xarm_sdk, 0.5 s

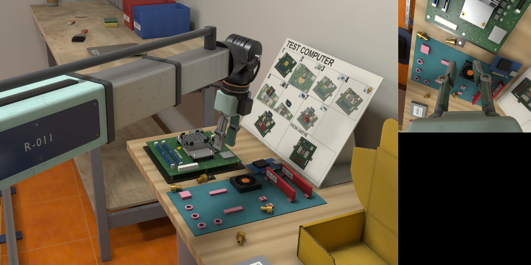R 671 438 105, -13 8 -99, 89 44 -8, 31. Base. Camera 205 -542 628, 34 84 -42, 93 -38 -1
arm.set_servo_cartesian([671.3, 438.1, 104.9, -175.6, -7.5, 115.7])
arm.set_gripper_position(279)
base.move(0.0, 0.0, 0.0)

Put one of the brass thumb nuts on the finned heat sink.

arm.set_servo_cartesian([694.6, 288.1, 75.8, -178.5, -17.8, 143.0])
